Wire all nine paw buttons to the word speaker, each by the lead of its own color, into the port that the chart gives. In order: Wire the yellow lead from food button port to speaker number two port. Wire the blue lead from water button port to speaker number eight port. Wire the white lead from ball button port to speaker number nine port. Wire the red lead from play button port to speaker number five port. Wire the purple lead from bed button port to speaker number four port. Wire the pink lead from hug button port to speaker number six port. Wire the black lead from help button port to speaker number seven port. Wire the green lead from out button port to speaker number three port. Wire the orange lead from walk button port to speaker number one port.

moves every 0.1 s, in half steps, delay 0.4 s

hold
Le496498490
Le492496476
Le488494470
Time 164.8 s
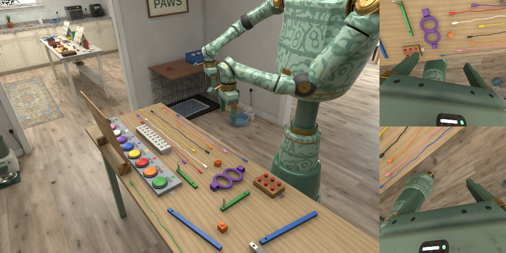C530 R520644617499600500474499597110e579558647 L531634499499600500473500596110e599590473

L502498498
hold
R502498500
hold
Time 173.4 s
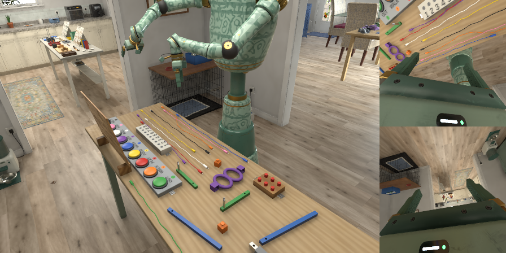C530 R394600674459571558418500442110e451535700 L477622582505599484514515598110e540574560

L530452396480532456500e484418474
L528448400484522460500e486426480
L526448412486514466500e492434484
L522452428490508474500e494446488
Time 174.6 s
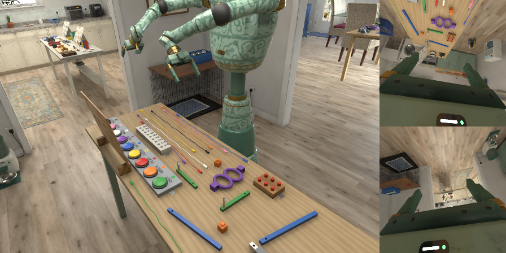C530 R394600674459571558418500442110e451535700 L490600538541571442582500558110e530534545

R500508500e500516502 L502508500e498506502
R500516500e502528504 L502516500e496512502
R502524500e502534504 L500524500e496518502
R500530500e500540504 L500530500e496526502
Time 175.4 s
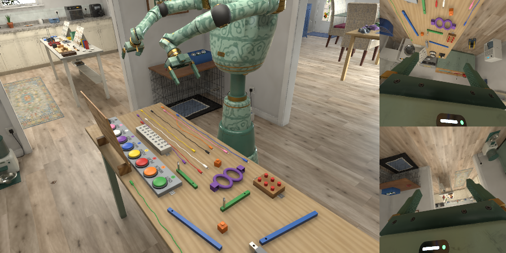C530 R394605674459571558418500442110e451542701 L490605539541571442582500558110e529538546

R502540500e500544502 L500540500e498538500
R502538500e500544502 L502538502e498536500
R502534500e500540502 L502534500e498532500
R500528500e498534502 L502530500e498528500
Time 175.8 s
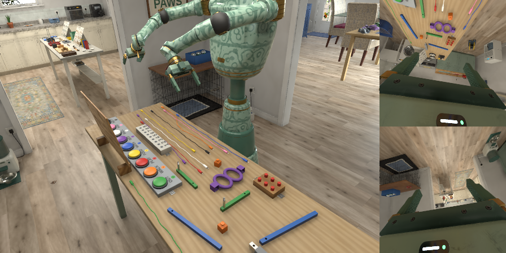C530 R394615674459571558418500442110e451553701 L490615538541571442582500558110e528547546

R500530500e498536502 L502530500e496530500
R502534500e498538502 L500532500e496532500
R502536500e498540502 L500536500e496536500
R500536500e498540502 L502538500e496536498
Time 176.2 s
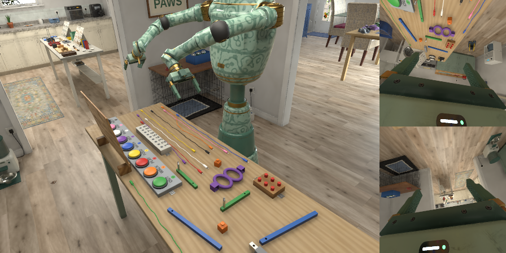C530 R394623674459571558418500442110e452560701 L490622539541571442582500558110e528552546

R500540500e498544502 L502540500e496538498
R502540500e498546502 L502540500e496538498
R502538500e498544502 L500538500e496536498
R502538502e498542502 L500538500e496536498
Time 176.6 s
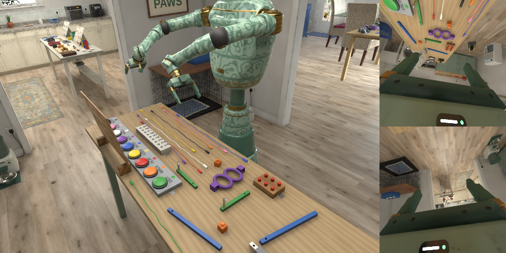C530 R394630674459571558418500442110e451568702 L490630539541571442582500558110e528559545

R500538502e498540502 L502536502500500498500e496534498
R500538500e498542500 L502536502e496534498
R500534500e498540502 L500534500e496532496
R502536500e498542502 L500538500e496534496
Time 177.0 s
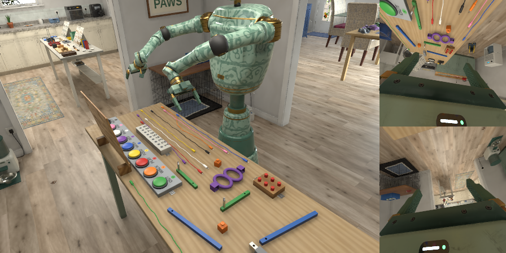C530 R394639674459571558418500442110e451578702 L490639538541571442582500558110e527567545

R502536500e496540502 L502536500e496532494
R502538500e496542502 L502538500e496534494
R500540500e496544502 L500542500e494536494
R500542500e496548502 L500542500e494538494
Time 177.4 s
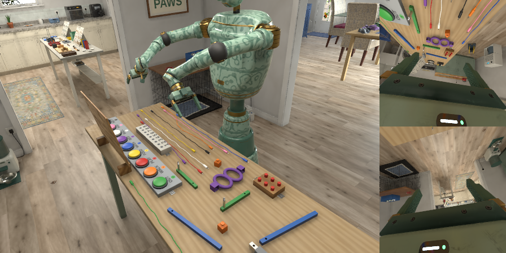C530 R394647674459571558418500442110e451587702 L490647539541571442582500558110e526575544

R500544500e496550502 L500544500e494538494
R502542502e496548502 L502542500e494536494
R502540502e496544502 L502538500e494534494
R502540500e496542502 L502538500e494534494
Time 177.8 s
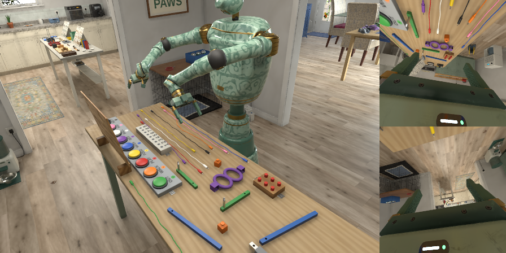C530 R394656674459571558418500442110e450596703 L490656539541570442582500558110e525583543

R500536500e496542502 L502538500e492532494
R500536500e496544502 L500538500e492532494
R502538500e496542502 L500536500e492532494
R502538500e496542502 L502536500e492530494
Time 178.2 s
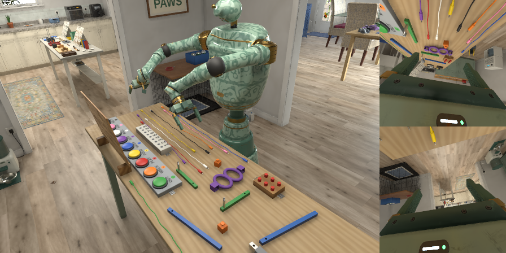C530 R394666674459571558418500442110e449607704 L490665539541570442582500558110e523591542

R500534502e496542502 L502536500e492528494
R500530502e496540504 L500532500e490524494
R500524500e494538506 L500524500e490518494
R502516500e496528504 L502516502e494510496
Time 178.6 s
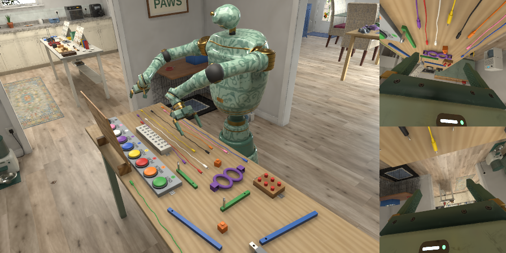C530 R394674674459571558418500442110e448616704 L490674539541571442582500558110e522598541

R502508500e500516502 L502508500e496504500
hold
L502500502
hold
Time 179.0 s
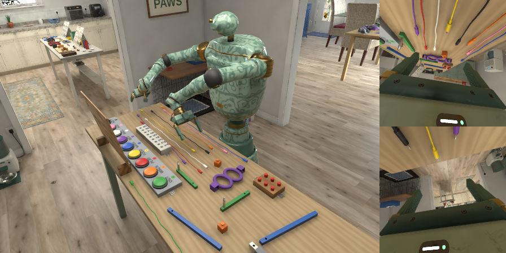C530 R394681674459571558418500442110e447625706 L490681539541571442582500558110e520603539

hold
hold
R502526500500500500461 L502526500500498502461
R502552500500500500460 L500552500500498502460
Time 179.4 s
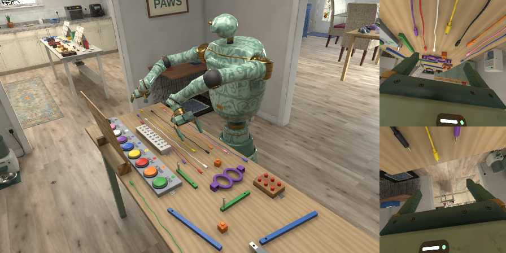C530 R394682674459571558418500442110e447627706 L490682539541571442582500558110e519603539

R502562502500500500460 L500564500500500500460e500560502
R502556500500500500462 L500558502500500500462
R502532500 L502534500500500502500
L502510500
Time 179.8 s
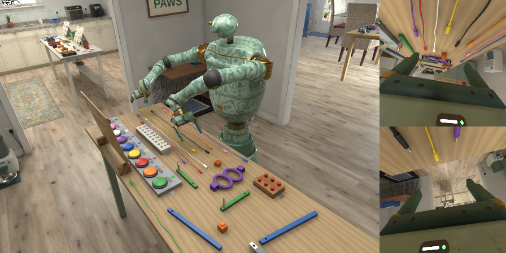C530 R394686674459571558418500442083e448629705 L490686539541571443581500558083e519608540

R502500500498500500500
hold
hold
hold
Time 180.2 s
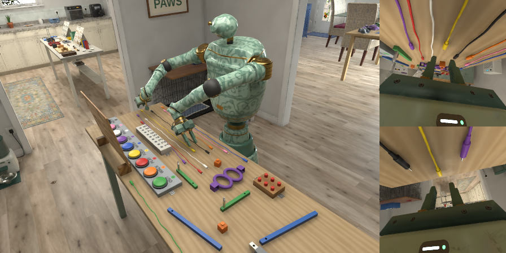C530 R394695674459570558418500442032e448633703 L490695539541571443581500559032e519616540

hold
R502522502500500500491 L500524500500502500486
R504546504 L500546500
R504548502 L500548500e504548508
R502534500 L500534500e508544502
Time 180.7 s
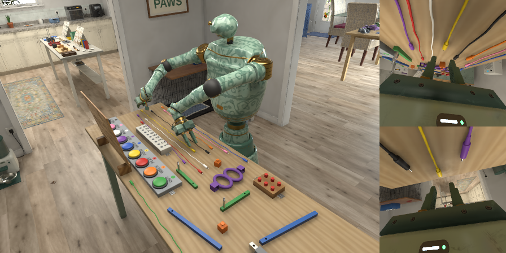C530 R394695674459571558418500442032e448633703 L490695539541571443581500558032e519615540

R502516500 L502518500e506528500
hold
hold
R500500500
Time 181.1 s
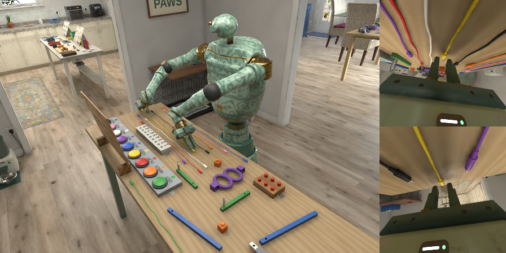C530 R394704675460571558418500443023e449637701 L490704539541571442582500558018e520625542

R500500500500500502477 L502500502500500500482
hold
R502498500500500500500 L500500500
L500500500
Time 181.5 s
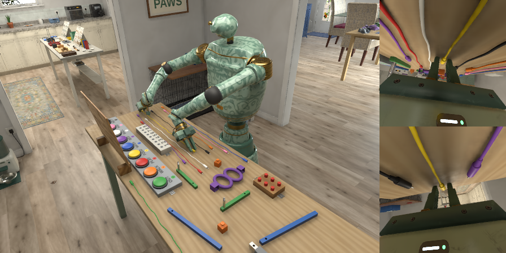C530 R394705675460571558418500442023e449637701 L490705538541571442582500558018e520626542

hold
R500500500
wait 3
R504470494498502500500 L498472504502500502500
R508442486494504500500 L492444508502496506500
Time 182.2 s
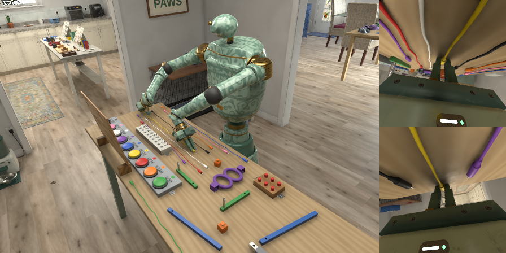C530 R395705675459571558418500442011e449637701 L490705539541571442582500558010e520626542

R510436478484510502500 L490436508504488516500
R512444474474518502500 L488444506506482524500
R510450472470522502500 L486450502506480528500
R510452470470522502500 L488452502506478530500
R510452470470520502500 L488454504508478530500
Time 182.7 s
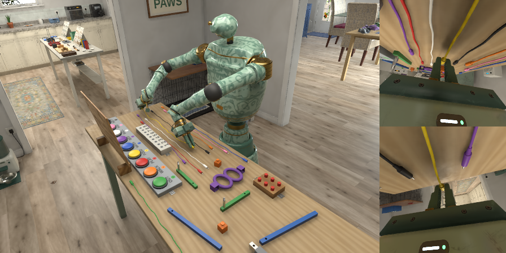C530 R396696672460574555416495446011e448633703 L488696540538574445579504561010e520618538

R510454472470520502500 L486454502508480530500
R508454470468520502500 L486454502508480530500
R508454470468520502500 L486454502508480528500
R508454470470520502500 L486454500506478528500
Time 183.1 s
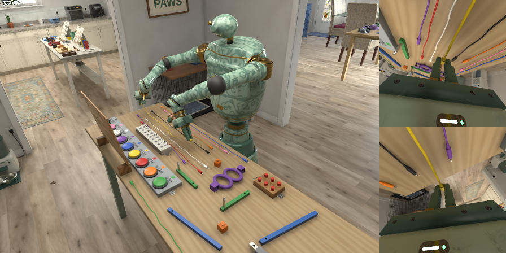C530 R398687666466583544410484460011e448629706 L486687541529583453568516571011e523609533

R510456468470520502500 L486456500506478530500
R508454466470520502500 L484458496508480530500
R508456462470520502500 L484456494508480530500
R506458460472520502500 L484458490506480530500
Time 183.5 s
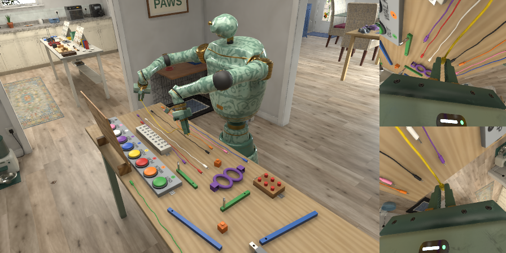C530 R399676660469591528406475479011e448624709 L482677541516591462552525582011e529601526

R506460458472520502500 L482460486506480530500
R508462454470518502500 L482464480508480528500
R506464452472518504500 L480464474508480530500
R506468448474518504500 L480466470506480530500
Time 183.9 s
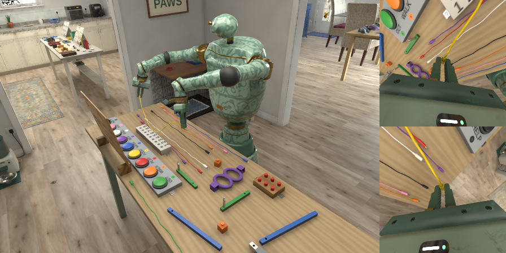C530 R401667652471595511404470500011e448621711 L479667540500595469531530590011e536595520

R506470442474516502500 L478468464506480530500
R504474436474516502500 L476474456508480530500
R504476430474516502500 L476478448508480530500
R504482422476516502500 L474482438506480530500
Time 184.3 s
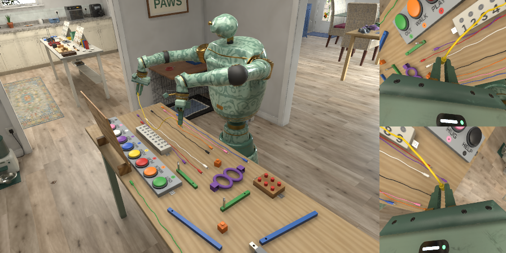C530 R402659642469595495407470520011e448619710 L474659535483595473510529595011e544592515

R504486416476516504500 L474484434506480530500
R502488404474516504500 L478488440504484524500
R502490394474516504500 L482492450504488520500
R504490388474516504500 L484494454504490518500
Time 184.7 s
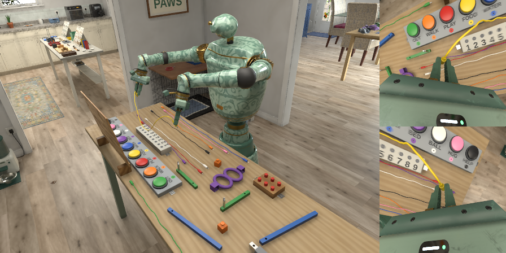C530 R403653627466592481411474537011e445619705 L469653525466591474489524597011e552593510

R504490388474516504500e492510426 L486496456504490516500
R502490390472516504500 L484492456502488516500
R502488392472516504500 L484492454502488518500
R502490392474518504500 L480492450504488520500
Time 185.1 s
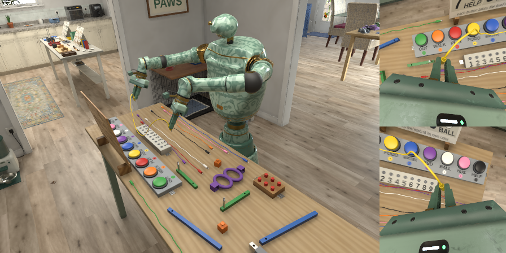C530 R403651605461587469417481552011e442622692 L464651512454585473475516595011e558597506

R502490392476516504500 L474492446506486522500
R502492394480512504500 L458492450504486520500
R502492394484510504500 L440492460502488520500
R502496394488506502500 L422494490502492514500
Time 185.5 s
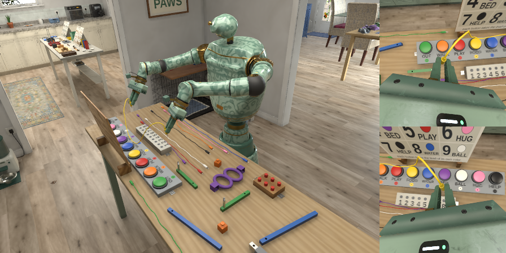C530 R403649581455579458425491565011e441625674 L460650502446579471465510593011e561601504

R504502398494502502500 L416500518
R520524418 L440514546500500504500
R536548442 L478532566498504502500
R544560470500498502500 L518546576498508500500e506512496
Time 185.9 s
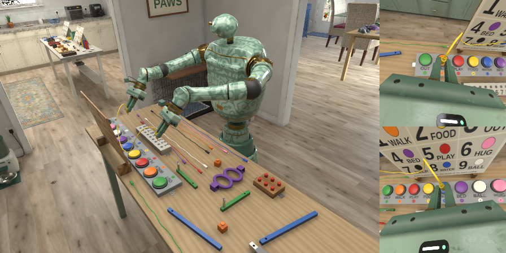C530 R403648557450572452431499572011e445626654 L449648492438572468455501589011e557605505

R544562492 L544552578500508500500e528512484
R544564502500496500500 L554556578502508500500
R542564502e506534512 L556558574502508500500
R544568500500498500500e510532508 L552554570500508500500
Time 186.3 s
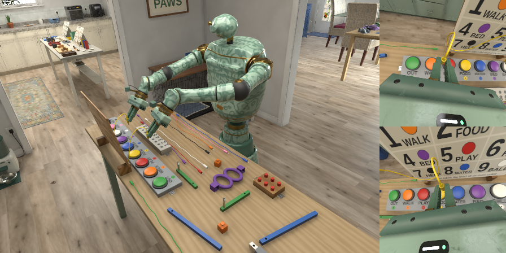C530 R408655540449571452431500573011e452626637 L440653503437571469456500590011e546608511

R544572500500498500500 L548550566500506498500
R536574502 L538538552500506498500
R526572502500498500500 L526526536
R516556500 L516516522
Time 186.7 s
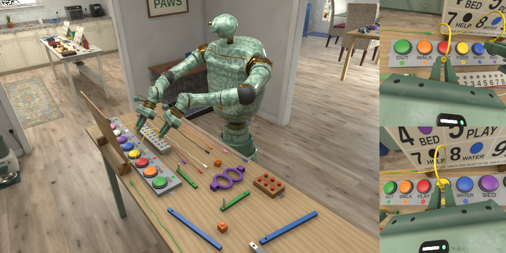C530 R419671540450571451430500571011e455636639 L452667520434570474462500593011e554614507

R508538502 L510508512500502500500
R504520502 L506504506
R504510500 L504502504
R502502500
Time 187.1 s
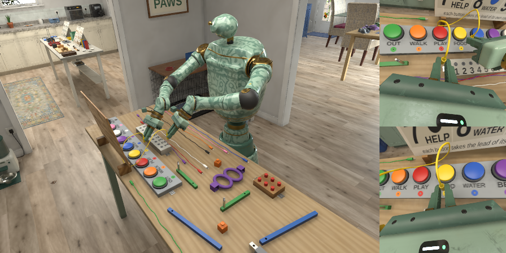C530 R424687540450571450429500570011e459644639 L458674529434571475465500594011e556618507

hold
hold
hold
hold
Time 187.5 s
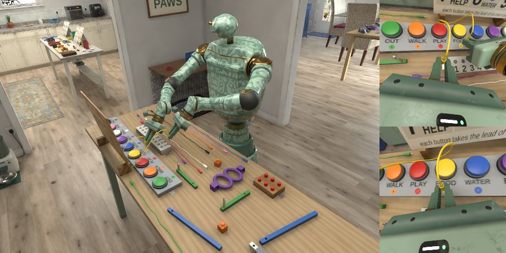C530 R425690540450571450429500570011e460645639 L459674530434571476466500594011e556618507

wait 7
R502498502 L502498502
hold
hold
hold
R498510500
R496520500
R498520500
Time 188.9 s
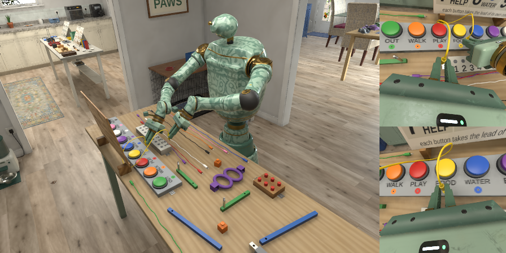C530 R425690540450571450429500570011e459645639 L459674530434571476466500594011e556618507

R500516500
R502514502
R502514502
R500514502
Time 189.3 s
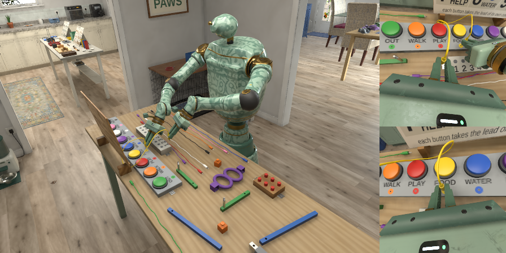C530 R424693540450571450429500570011e460646638 L459674530434571476466500594011e556618507

R502518502
R502520502
R502522500
hold
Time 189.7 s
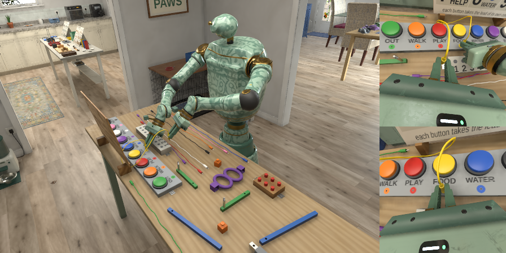C530 R424696540450571450429500570011e461647638 L459674530434571476466500594011e556618507

hold
hold
R502504502
R502500500502500498514e494492500
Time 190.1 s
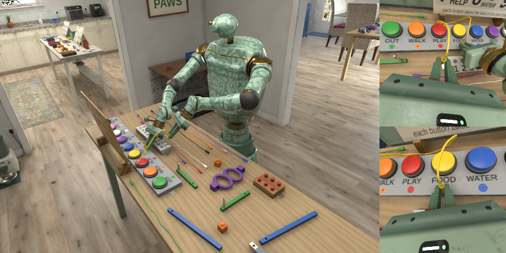C530 R424698540450570449429500570011e462648638 L459674530434571476466500594011e556618507

R502498500502500498510e496492498
Re500496498
hold
R502496502
R508490508
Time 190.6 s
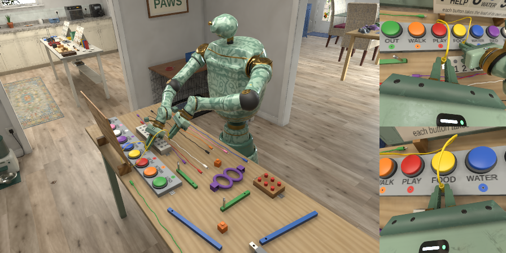C530 R425699540450571450429500570025e462647638 L459675530434571476466500594011e556618507

R514480518
R514460534
R510444546 L498498504
R502438554 L486498520500498500500
